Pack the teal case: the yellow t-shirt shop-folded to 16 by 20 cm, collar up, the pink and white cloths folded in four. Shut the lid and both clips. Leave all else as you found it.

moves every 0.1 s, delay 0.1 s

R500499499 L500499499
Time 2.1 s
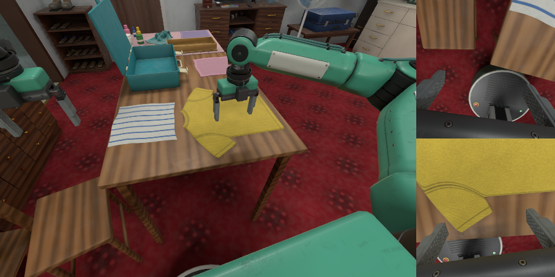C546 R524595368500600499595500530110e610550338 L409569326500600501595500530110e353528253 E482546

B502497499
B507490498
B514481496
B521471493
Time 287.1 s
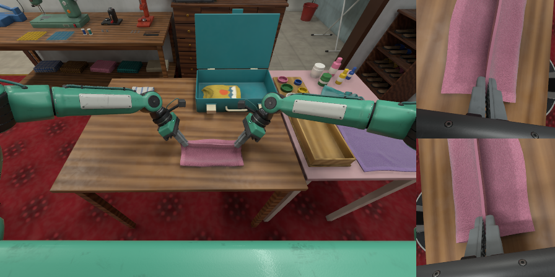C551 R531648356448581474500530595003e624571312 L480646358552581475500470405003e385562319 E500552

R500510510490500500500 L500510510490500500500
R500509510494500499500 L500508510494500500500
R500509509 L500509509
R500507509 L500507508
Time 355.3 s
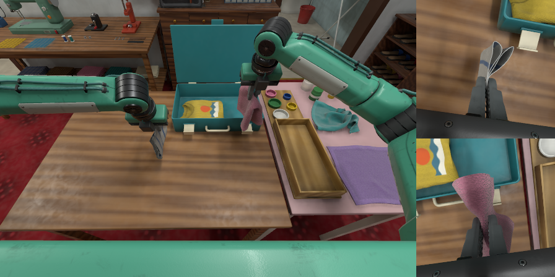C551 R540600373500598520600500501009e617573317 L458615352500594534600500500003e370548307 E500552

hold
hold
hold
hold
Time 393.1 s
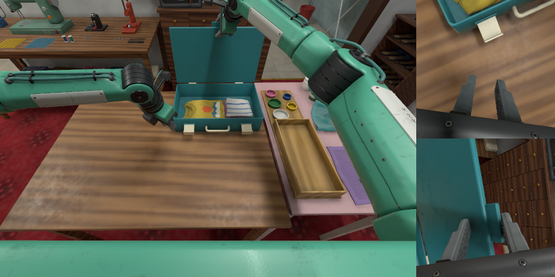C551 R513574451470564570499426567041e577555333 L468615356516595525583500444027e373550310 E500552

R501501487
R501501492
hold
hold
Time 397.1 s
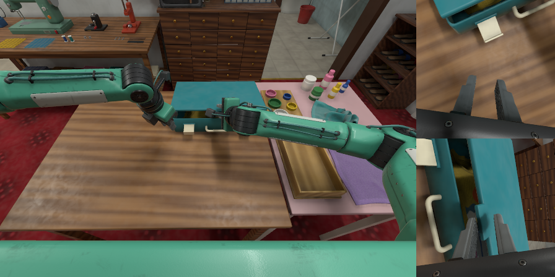C551 R513624382470554579500417556023e618592310 L468615356516596525583500444027e373550310 E500552

R500512496
R500511497502500500500
R500509498
R500507498501500500500
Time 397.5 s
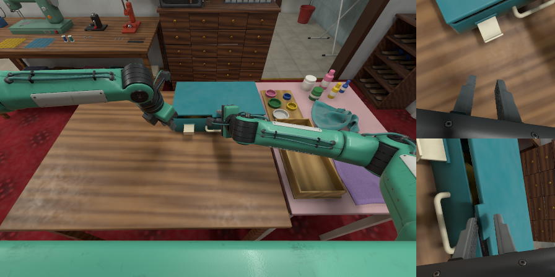C551 R513630381470551580500416554023e617596308 L468615356516596525583500444027e373550310 E500552

R500503499
hold
hold
R501500499
R501502499
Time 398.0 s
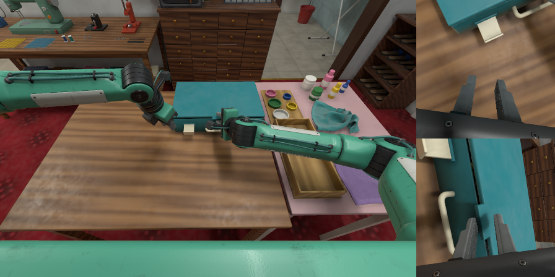C551 R513632380470551581500415553024e617596308 L468615356516596525583500444027e373550310 E500552

R501503500
R500502500
R500502499
R500503498
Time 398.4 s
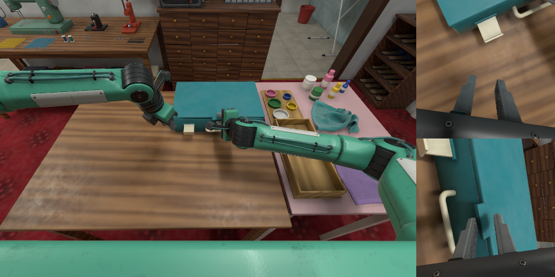C551 R513633381470551581500415553023e617597307 L468615356516596525583500444027e373550310 E500552

R500503499
R500502499
R500501499
R500501498
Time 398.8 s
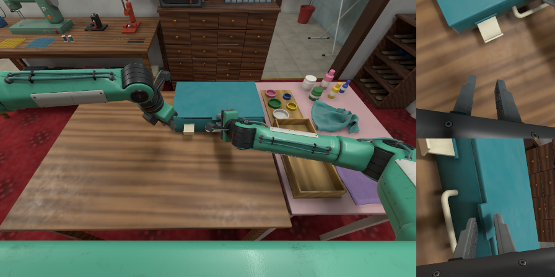C551 R513634381470551581500415553023e617598307 L468615356516596525583500444027e373550310 E500552

R500500495
R500499491
R501497487e502499499
R501495485e503498499
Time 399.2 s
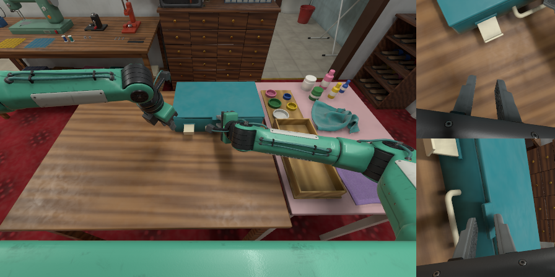C551 R513635378470551581500415553023e618598306 L468615356516596525583500444027e373550310 E500552

R500493485e503499498
R500492486e502499499
R500494492
R500497497
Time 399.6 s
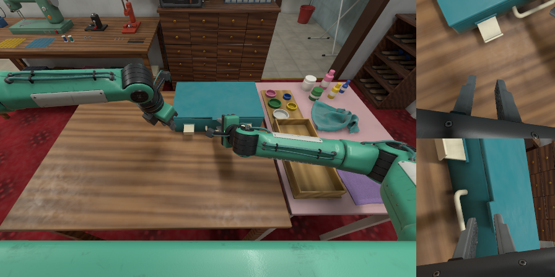C551 R513632372470551581500415553023e619598306 L468615356516596525583500444027e373550310 E500552

hold
hold
R501493499498501500504 L501501498502502501497
R501488499496501500509 L502502497503504502500
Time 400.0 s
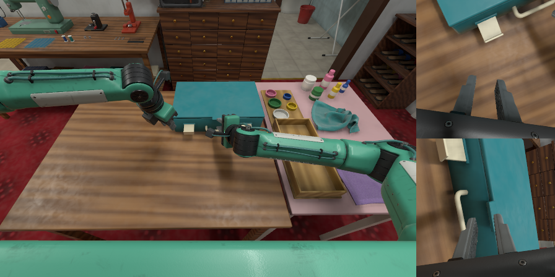C551 R513631372470552580500416554027e619597306 L468615356516595526583501444026e373550310 E500552

R500484499494500500500 L503504496505505504500
R500483500493500499506 L504505496506506505500
R501483502492501499500 L505506497507507505500
R501484503491501499507 L505507497507508505495
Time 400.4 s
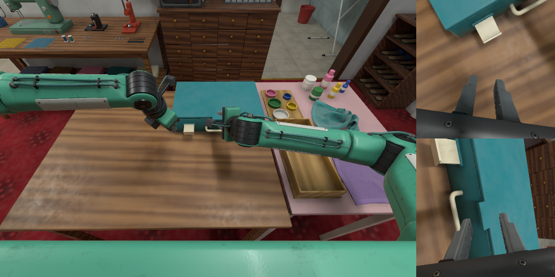C551 R514624373472561574500423564045e619591310 L470618355512594533576513436019e375550311 E500552

R500488505490501499500 L504508497508508506500
R500490508489500499509 L505509497509509506500e510501507
R500491512488500499500 L506510498510510507500e510501508
R501491516487501499509 L506511499510510507495e510502508
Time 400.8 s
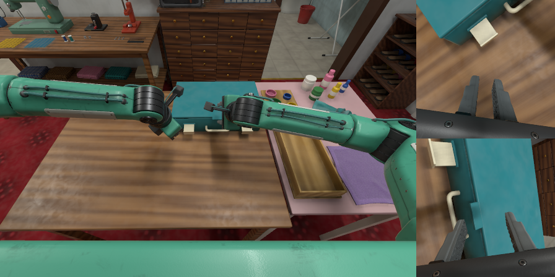C551 R514620377473572564499433574054e617584314 L472622354509590543566527430019e378551314 E500552

R500493520487501499500 L506512499510511508500e510506508
R499494523487501499509 L506513500511511508497e510508508
R500494525486500499500 L506513500511511508500e511508508
R500495524486500499508 L507513501511511508500e512507509
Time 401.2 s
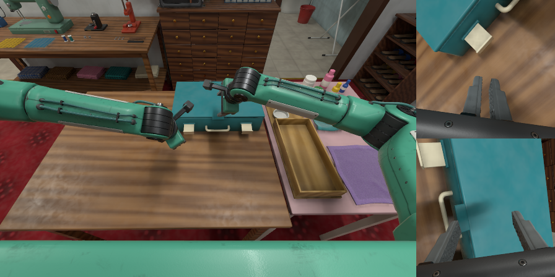C551 R514617387475583549500449586072e611577320 L474627354507583555550545426011e383553317 E500552

R500499522486501499500 L507514502511511508500
R500501521487501499508 L507515503511511508497
R500505520487500498500 L506515504510511508500
R499508518488500498508 L506515504510510507500
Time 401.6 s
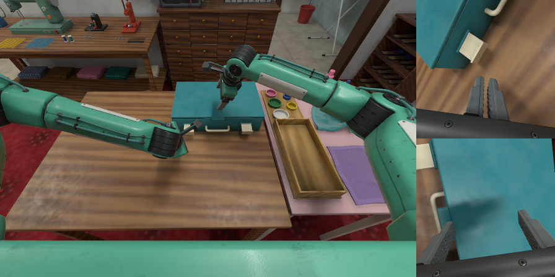C551 R514618397477592531499468595088e601574325 L477634356507574567531562428006e388558321 E500552

R499510517488500499500 L506515505510510507500
R500512516489500499506 L506515505509510507500
R500514515490500499500 L505515506508509506500
R500515513490501499504 L505514506508508505494e511507505
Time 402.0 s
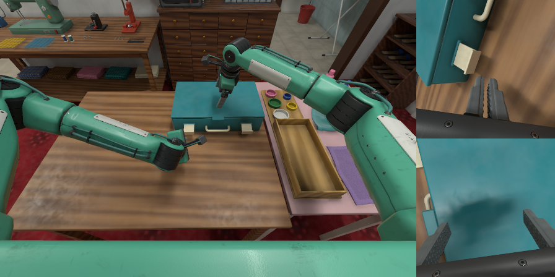C552 R513625405478597512499487599106e589574329 L480642359511564576513575435005e392563322 E500552

R500514511491501499500 L505512506507507505500e510505505
R500513511493500499504 L504510505506506505500
R500512509494500499500 L503509504505505504500
R500510506495500499500 L503507503504504503500
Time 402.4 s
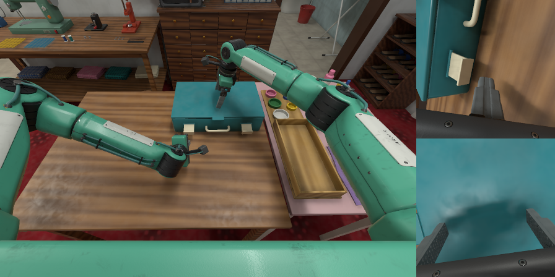C552 R513630410479598502500498600110e577575331 L481646361513559580503580441000e396565324 E500552

R501505503 L502504501503503501500
L501501500
L500499499500500500500
hold
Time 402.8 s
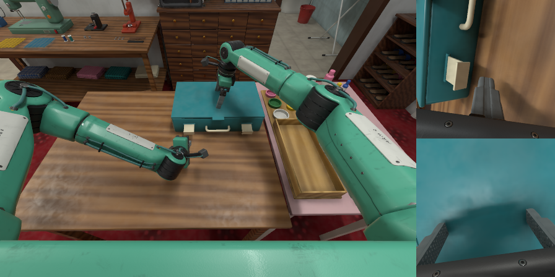C552 R513631411480598500499500600110e574575332 L482648362515557581501582442000e396567324 E500552

hold
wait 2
R500499498 L501499500
hold
L501499499
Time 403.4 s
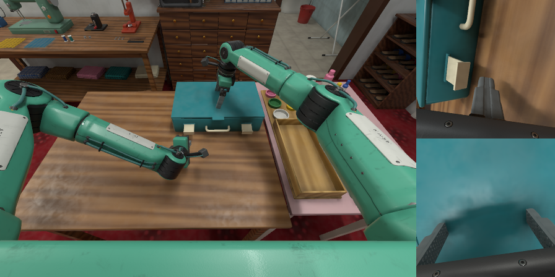C552 R513631411480598500499500600110e574575331 L482648362515557581501582442000e396566324 E500552

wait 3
R500500499
R500503499
R500505498
R501506498
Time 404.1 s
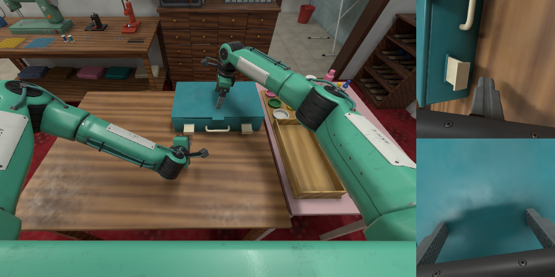C551 R513632411480598500499500600110e573575332 L482648362515557581501582442000e396567324 E500552

R501508498
R501509499
R501510499
R501511499
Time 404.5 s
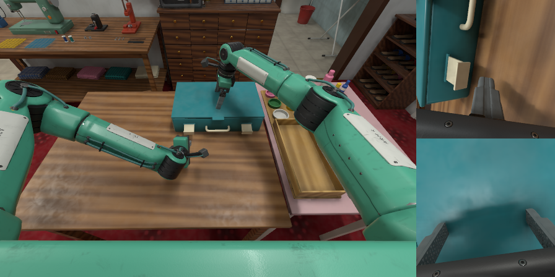C551 R513632412480598500499500600109e572575332 L482648363515557581501582442000e396567325 E500552

hold
hold
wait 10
L500501504
L500502507e496507497
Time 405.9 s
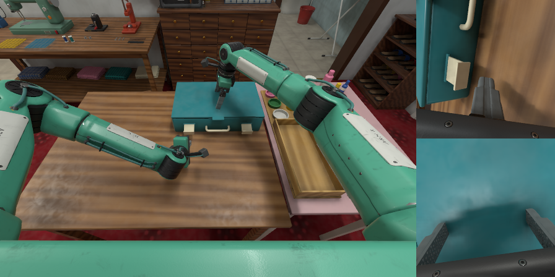C551 R513632412480598500499500600109e572575332 L482648364515557581501582442000e396567325 E500552

L500504510e494513495
L499506513e495511496
L500505514e500505499
L500504514e503501501
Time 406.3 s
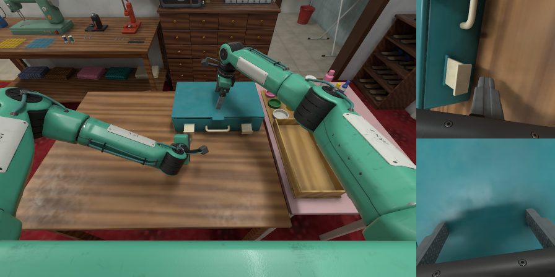C551 R513633412480598500499500600109e572575332 L482650369514557581501582442000e395571324 E500552

L501502511
L500499509
L500495506
L500492503
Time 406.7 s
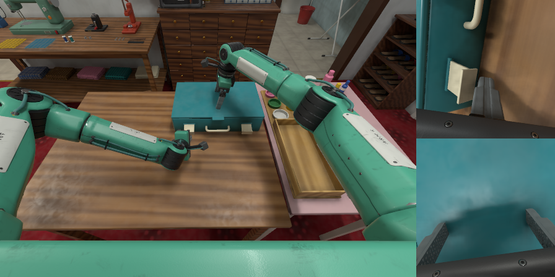C551 R513633412480598500499500600109e572576332 L482650373515557581501582442000e395570324 E500552

L501489500
L501487501
L501485503
L501485504
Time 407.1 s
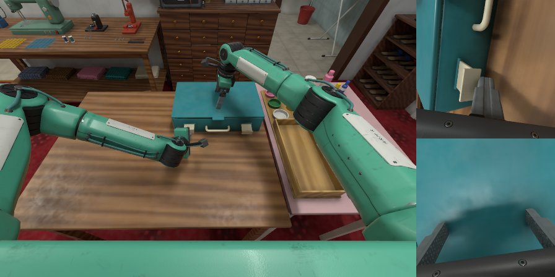C551 R513633412480598500500500600109e572575333 L482645373515557581501582442000e394567324 E500552

L501486504
L500486504e500489501
L500487505e502487502
L501489506e501492501
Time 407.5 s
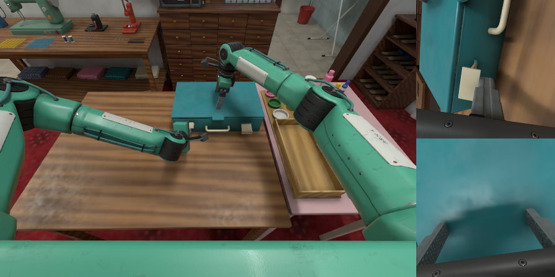C551 R513632412480598500500500600109e572575332 L482639374515557581501582442000e394562324 E500552

L501491507e499495500
L500493508e499495500
L500495507e501494501
L500497506e502497501
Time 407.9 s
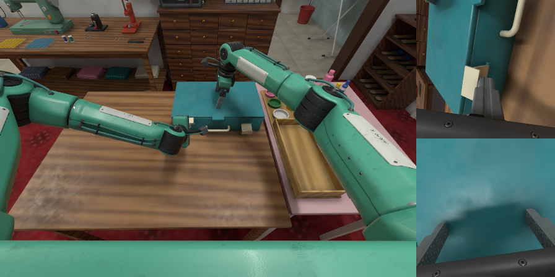C551 R513632412480598500500500600109e572575332 L482636377515557581501582442000e393559324 E500552

hold
hold
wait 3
L501501500
hold
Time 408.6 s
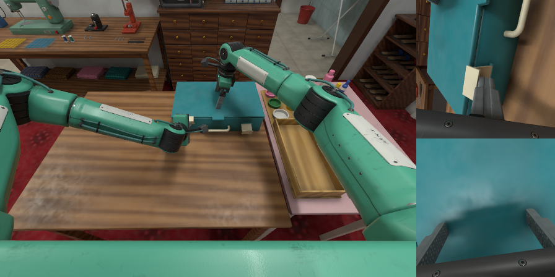C551 R513632412480598500500500600109e572575332 L482636378515557581501582442000e394559324 E500552

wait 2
L500500501
L500499502500500501500
L500499503
L500499504
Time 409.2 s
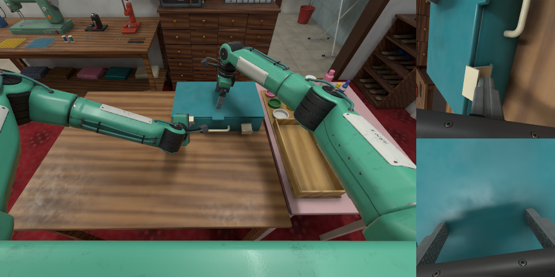C551 R513632412480598500500500600109e572575332 L482636379514557581500582442000e394559324 E500552

L500499504
L500499503
L501500503
L501500503
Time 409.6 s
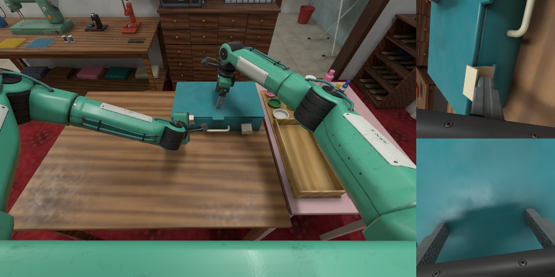C551 R513632412480598500500500600109e572575332 L482635380514557581500582442000e394559324 E500552

L500500503
L500500504
L500500505
hold
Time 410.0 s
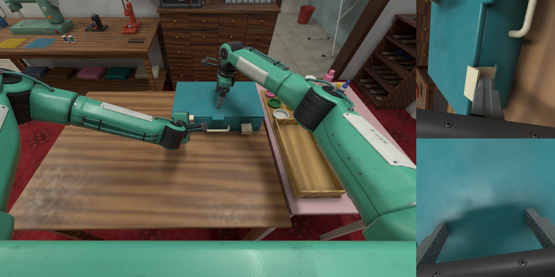C551 R513632412480598500500500600109e572575333 L482635381514557581500582442000e394559325 E500552

L500500505
L500500506
hold
hold
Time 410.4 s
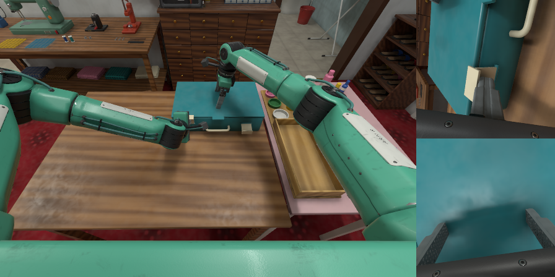C551 R514632412480598500500500600109e572575333 L482635382514557581500582442000e394559325 E500552

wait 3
L501500504
hold
L501500505
hold
R500512497 L501500506
L501500506
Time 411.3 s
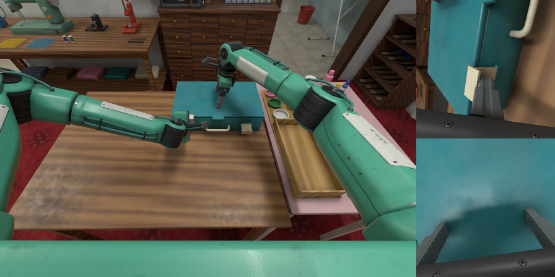C551 R514632412480598500500500600109e572575333 L482635382514557581500582442000e394559325 E500552

L501500507
hold
L501500507
L501500507
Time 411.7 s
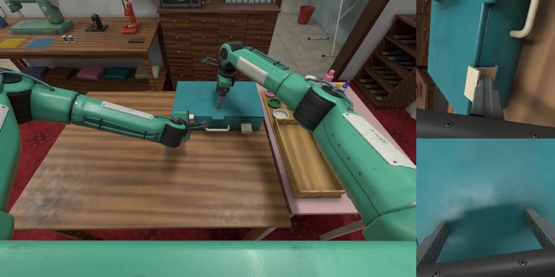C551 R514632412480598500500500600108e572575333 L481635383514557581500581442000e394559325 E500552

L501500508
hold
hold
hold
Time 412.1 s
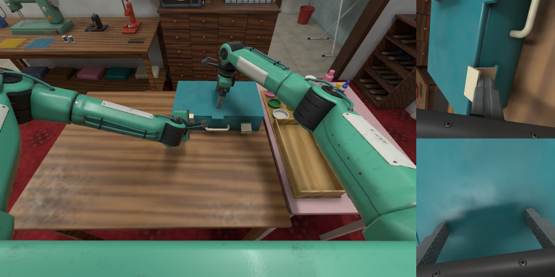C551 R514632412480598500500500600108e572575333 L481635383514557581500581442000e394559325 E500552

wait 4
L502500503
L502500502
L502500501
hold
hold
R497500497500500501500
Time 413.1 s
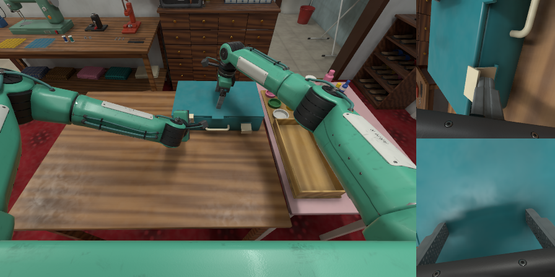C551 R514632412480598500500500600108e572575332 L481635383514557581500582442000e394559325 E500552

R492500495
R487497494501499503500 L501500501
R484492493
R480492493500499504500
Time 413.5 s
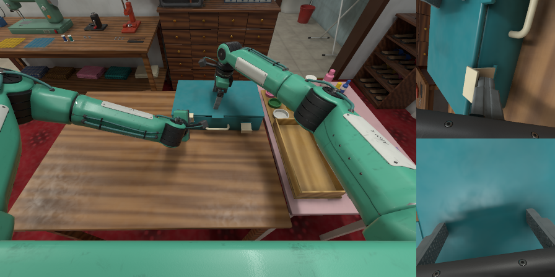C552 R509631410478597500499500600110e572576331 L481635383514557581500582442000e394559324 E500552

R475495494500500504500
R472499494500500504500
R469499494500500504500
R470499494500500504500
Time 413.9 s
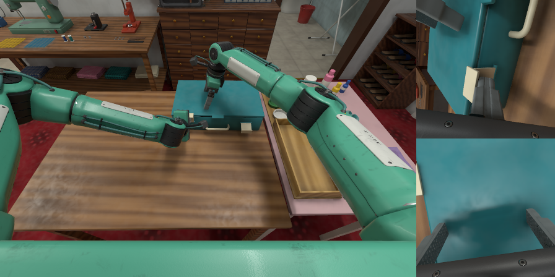C552 R497630408472596500499500600110e566577331 L481636383514557581500582442000e394559324 E500552

R473499494500500504500
R477502494500500504500
R481505495500500503500e484501499 L501499499
R486507496500500502500
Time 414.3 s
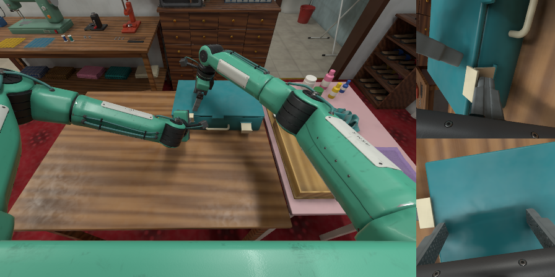C552 R486632406467594500499500600110e560578331 L482636383514557581500582442000e394559324 E500552

R490507496
R494507496500500501500
hold
hold
